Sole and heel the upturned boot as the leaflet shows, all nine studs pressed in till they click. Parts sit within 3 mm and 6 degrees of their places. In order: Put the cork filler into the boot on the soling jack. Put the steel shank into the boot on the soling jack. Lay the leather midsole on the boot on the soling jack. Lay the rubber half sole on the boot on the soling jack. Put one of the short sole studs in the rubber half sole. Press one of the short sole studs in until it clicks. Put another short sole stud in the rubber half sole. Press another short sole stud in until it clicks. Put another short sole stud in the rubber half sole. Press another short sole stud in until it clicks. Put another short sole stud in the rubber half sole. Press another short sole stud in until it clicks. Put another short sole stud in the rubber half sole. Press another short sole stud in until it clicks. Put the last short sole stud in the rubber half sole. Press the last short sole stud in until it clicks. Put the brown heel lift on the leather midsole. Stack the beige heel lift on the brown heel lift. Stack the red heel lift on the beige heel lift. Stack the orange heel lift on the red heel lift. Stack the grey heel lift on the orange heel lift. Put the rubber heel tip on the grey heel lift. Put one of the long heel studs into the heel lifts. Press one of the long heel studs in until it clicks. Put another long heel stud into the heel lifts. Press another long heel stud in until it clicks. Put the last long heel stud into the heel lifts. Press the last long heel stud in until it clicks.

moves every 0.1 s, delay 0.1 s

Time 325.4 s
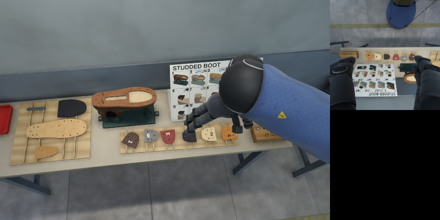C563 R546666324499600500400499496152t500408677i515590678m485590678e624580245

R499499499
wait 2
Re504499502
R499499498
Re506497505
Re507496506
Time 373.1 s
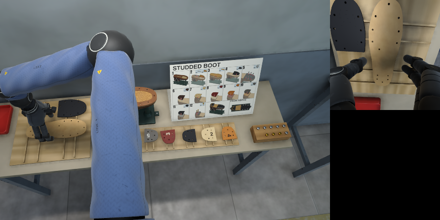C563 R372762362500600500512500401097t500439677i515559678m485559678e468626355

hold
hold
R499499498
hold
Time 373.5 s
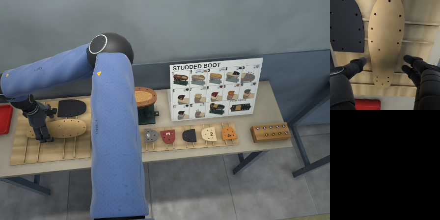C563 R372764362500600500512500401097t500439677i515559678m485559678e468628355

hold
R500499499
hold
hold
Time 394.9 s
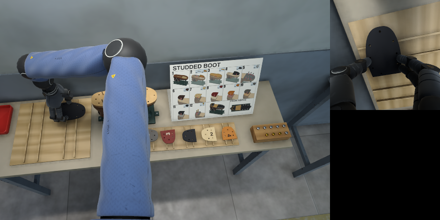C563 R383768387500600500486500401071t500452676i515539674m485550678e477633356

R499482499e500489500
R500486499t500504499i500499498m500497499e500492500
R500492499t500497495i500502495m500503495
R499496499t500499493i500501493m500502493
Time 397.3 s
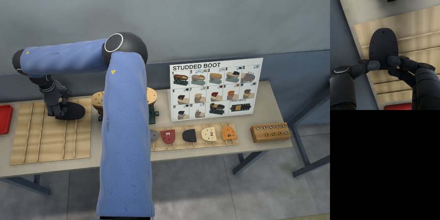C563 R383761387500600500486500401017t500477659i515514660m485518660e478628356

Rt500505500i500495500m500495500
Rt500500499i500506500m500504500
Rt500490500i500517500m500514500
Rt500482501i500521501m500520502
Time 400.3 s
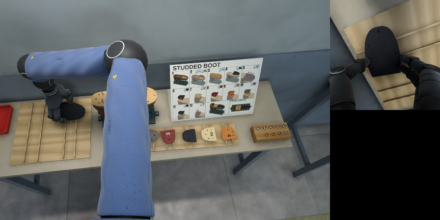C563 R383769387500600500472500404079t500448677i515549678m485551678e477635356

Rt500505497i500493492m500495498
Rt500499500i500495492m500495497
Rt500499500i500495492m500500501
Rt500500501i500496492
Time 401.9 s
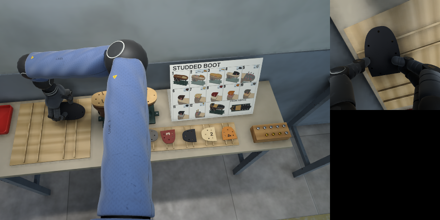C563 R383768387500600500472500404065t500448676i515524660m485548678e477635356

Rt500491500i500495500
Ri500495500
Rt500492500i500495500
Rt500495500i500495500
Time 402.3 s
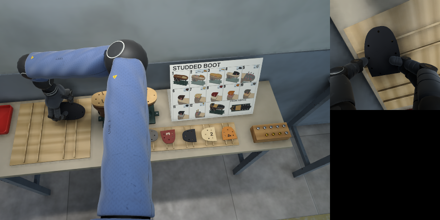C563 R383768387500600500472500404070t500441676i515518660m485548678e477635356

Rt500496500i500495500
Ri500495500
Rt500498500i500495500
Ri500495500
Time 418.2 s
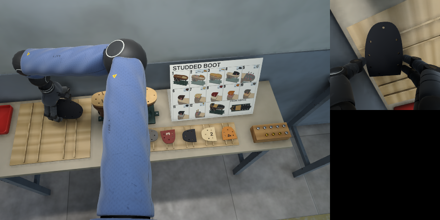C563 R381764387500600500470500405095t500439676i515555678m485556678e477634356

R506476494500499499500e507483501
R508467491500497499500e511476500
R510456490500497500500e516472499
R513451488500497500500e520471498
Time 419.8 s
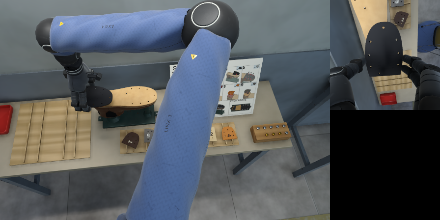C563 R430714376499600500490500401095t500439676i515555678m485556678e526593344

R553503498500497499500e544505483
R553502499500497499500e543504481
R554503498500496499500e543505479
R552503498500496499500e542506478
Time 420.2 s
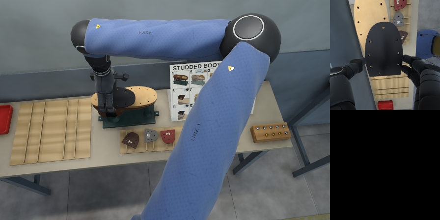C563 R454715376500600500495500400095t500439676i515555678m485556678e546593336

R546504498e536506480
R538504498500498500500e528506483
R523505499
R510506499500499499500
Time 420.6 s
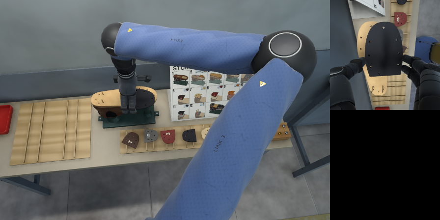C563 R472718375499600500499500400095t500439676i515555678m485556678e562595327

R502504499
hold
hold
hold
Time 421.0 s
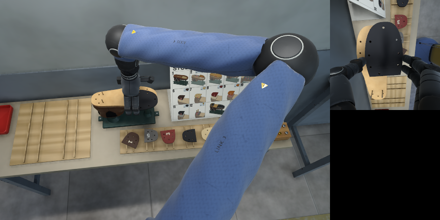C563 R474720375500600500500500400095t500439676i515555678m485556678e564596327

hold
R499500504
R498501510
R497503517
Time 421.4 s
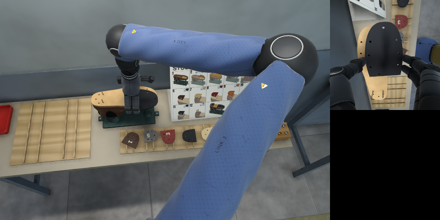C563 R474720377500600500499500400095t500439676i515555678m485556678e563597327

R496505521499500499500
R497507516
R498507508
R499503502
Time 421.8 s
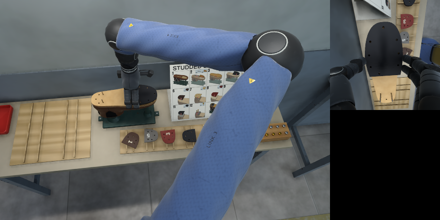C563 R473723384501600498499498400095t500439676i515555678m485556678e559598331

hold
hold
hold
R498500498
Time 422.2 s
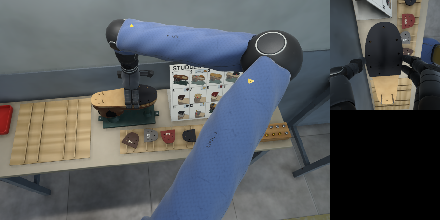C563 R473724385501600499499499400095t500439676i515555678m485556678e558599331

R498502498
R499503498
R499503498
hold
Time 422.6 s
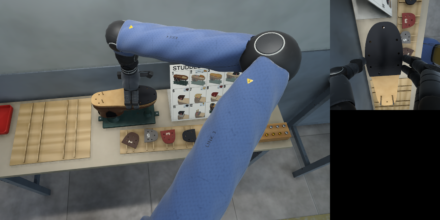C563 R472725384501600499499499400095t500439676i515555678m485556678e558600331

R499500499
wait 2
Rt500510500i500492500m500491500
Rt500503500i500497500m500497500
R499498499t500499500i500501500m500501500
Rt500498500i500502500m500502500
Rt500497500i500503500m500503500
hold
Ri500502500m500502500
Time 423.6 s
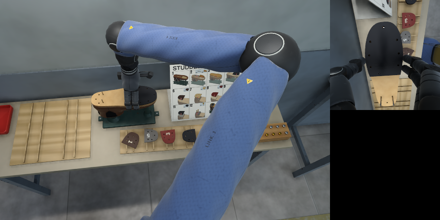C563 R472725384501600499499499400100t500436676i515557678m485559678e558600331

Rt500501500i500503500
Rt500502500
Rt500502500m500501500
R500497499t500502500
R500492499
R499487498e502494497
R498485498e501492497
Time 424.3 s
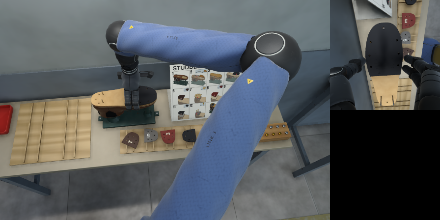C563 R473724385501600499499499400101t500437676i515560678m485560678e558600331

R498486499
R499491499500500500500
hold
hold
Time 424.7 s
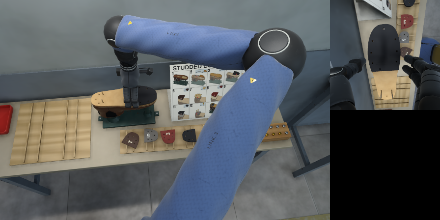C563 R472720384500600499499499400101t500437676i515560678m485560678e559596330

hold
R504497498t500505500i500496500m500496500
R511495497t500512500i500488500m500488500
R524493495t500512500m500488500
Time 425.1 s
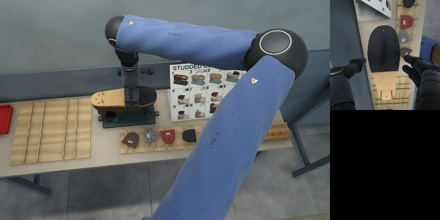C563 R474719384500600499499499400097t500439676i515559678m485559678e559597330

R536493494t500509500i500488497m500488497
R547495492t500505500i500488490m500488490e535502474
R553498491t500509492i500488486m500487485e537504471
R554502490500501500500t500511486i500488485m500488485e537509470
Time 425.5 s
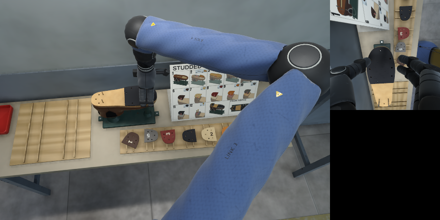C563 R491718382500600499499499400069t500451676i515542672m485542672e571597321

R554506491t500512484i500489491m500489491e535512470
R554510491t500511488i500490495m500490496e533513470
R554513491t500507494i500491499m500490499e531516471
R554515491t500505498m500494499e529516471
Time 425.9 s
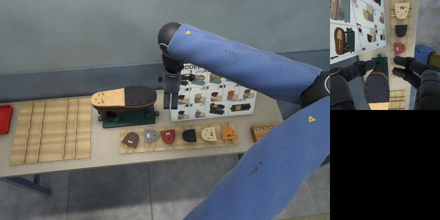C563 R514721379499600499499499400040t500466659i515529660m485528660e586601308

R553517491500501499500t500504500i500495500m500495500e526515472
R551517491t500506501i500495500m500496500
R551517491t500506500m500496500
R552518491
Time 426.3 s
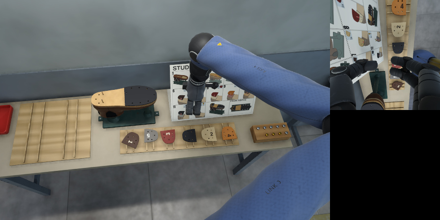C563 R537729376500600499498499400027t500472659i515522660m485522660e598607296

R553518491501500499500t500504500e519516474
R552518491501501499500t500504500e518516474
R552517491t500499500i500499500e518523473
R552517491t500501499i500498499m500498499e517524473
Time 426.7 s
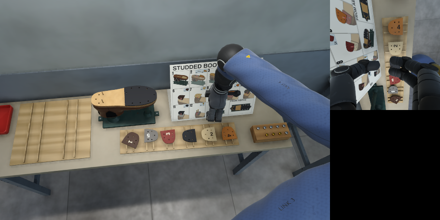C563 R562738372499600500497500400021t500477659i515520660m485520660e609617281

R553518491t500501500i500500499m500500501e514519476
R552517491t500503499i500499499m500499499
R551517491t500502500i500501500m500501500e510519481
R552517491501501499500i500501501e509518481
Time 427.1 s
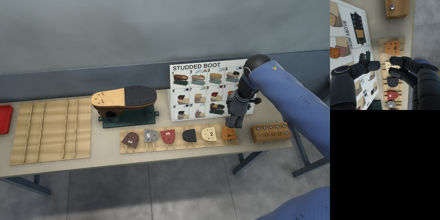C563 R582745370499600499497499400019t500478658i515519659m485519660e613622273

R553518490m500501501e507512484
R552517491
R549518491
R543521492
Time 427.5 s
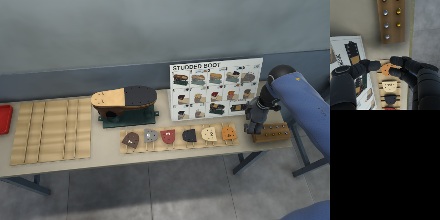C563 R607755366499600500496500400019t500479658i515520660m485520660e617629264

R532522494e500511502
R519518496
R507513498
R500505499
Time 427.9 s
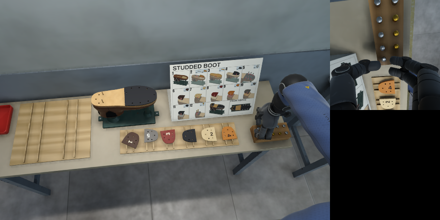C563 R616763365499600500496500400019t500479658i515520660m485520660e617632264

R498500499
hold
hold
hold
hold
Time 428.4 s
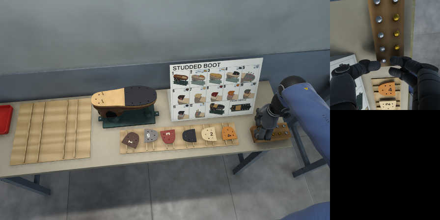C563 R616764365500600500496500400019t500479658i515520660m485520660e617632264

hold
R499497499
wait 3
R498501501
R497504502
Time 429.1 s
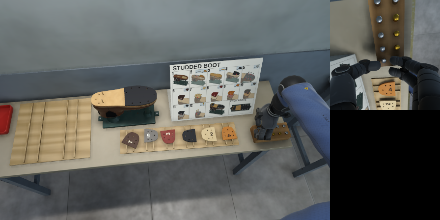C563 R616764365500600500496500400019t500479658i515520660m485520660e617632265

R497506502e496506510
R499507500e498507508
Re499506506
R499500498
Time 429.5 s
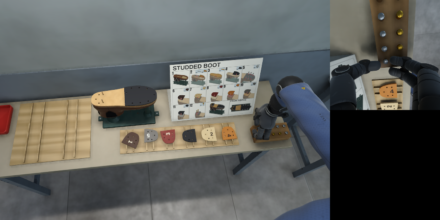C563 R616767366500600500496500400019t500479658i515520660m485520660e616633266

hold
hold
Rt500504501i500497501m500496501
Rt500505500i500496500
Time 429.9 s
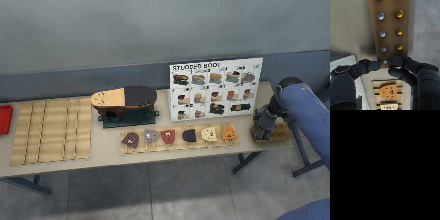C563 R616767366500600500496500400018t500479658i515519660m485519660e616634266

Rm500495500
Rt500504500i500495500m500495500
Rt500503500i500496500m500495500
R499499499i500496500m500495500
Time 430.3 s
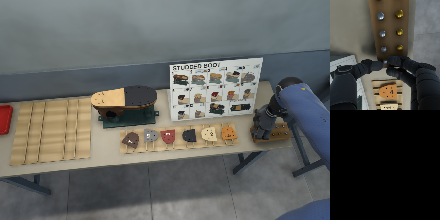C563 R616767366500600500496500400008t500484658i515515659m485514660e616634266

Rt500503500i500496500m500495500
Rt500498500i500501500m500495500
Rt500500499i500499500m500500499
Rt500502499i500498499m500500499
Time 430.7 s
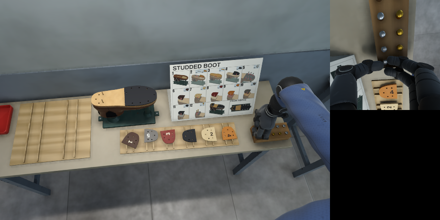C563 R616767366500600500496500400004t500485658i515513660m485508660e616634266

hold
R499497499
R499494499i500497499m500499500
R499489499t500503499
R499486499
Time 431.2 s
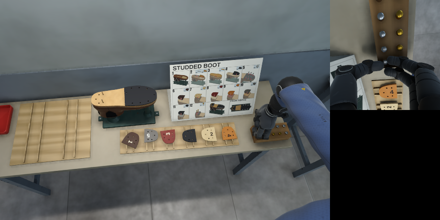C563 R616767366500600500496500400003t500485658i515514660m485509659e616634266

R499486499i500496499
R499489499
hold
R499497499m500499500
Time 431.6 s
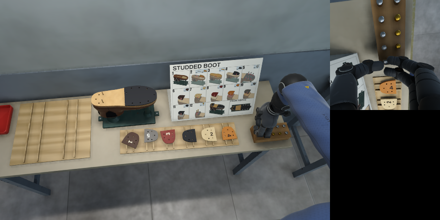C563 R616762366500600500496500400003t500486658i515514660m485508659e617633264

hold
hold
R494496500
R487494500
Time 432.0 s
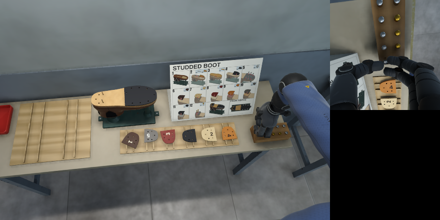C563 R616762366500600500496500400002t500486659i515514661m485507659e617633264

R476490501
R466486502
R456483504
R450481505499501500500
